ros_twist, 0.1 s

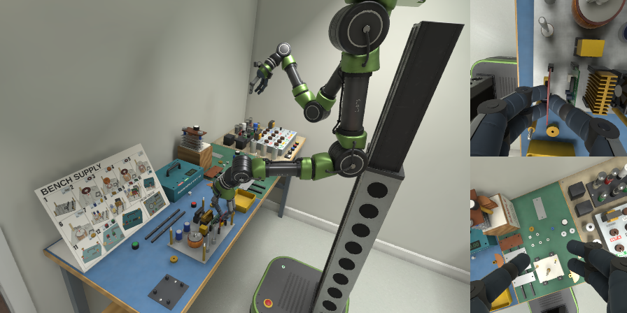R 534 -266 1243, 37 -4 -93, -26 -96 -6, 42, tips 0 -30 145, 12 29 147, -12 29 146. L 373 314 886, -5 -1 -100, 100 -3 -5, 0, tips 0 7 146, 12 -9 146, -12 -7 147. Base. Camera 23 1028 1556, 37 -81 -46, -89 -45 9

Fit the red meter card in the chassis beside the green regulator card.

right_twist: {linear: {x: 0.000, y: 0.000, z: 0.000}, angular: {x: 0.00, y: 0.00, z: 0.00}}
right_gripper: {position: 0.042}
right_thumb: {thumb_x: 0.000, thumb_y: 0.000, thumb_z: 0.000}
right_index: {index_x: 0.000, index_y: 0.000, index_z: 0.000}
right_middle: {middle_x: 0.000, middle_y: 0.000, middle_z: 0.000}
left_twist: {linear: {x: -0.004, y: -0.002, z: -0.028}, angular: {x: 0.00, y: 0.00, z: 0.00}}
left_gripper: {position: 0.000}
left_thumb: {thumb_x: 0.000, thumb_y: 0.000, thumb_z: 0.000}
left_index: {index_x: 0.000, index_y: 0.000, index_z: 0.000}
left_middle: {middle_x: 0.000, middle_y: 0.000, middle_z: 0.000}
cmd_vel: {linear: {x: 0.000, y: 0.000}, angular: {z: 0.00}}
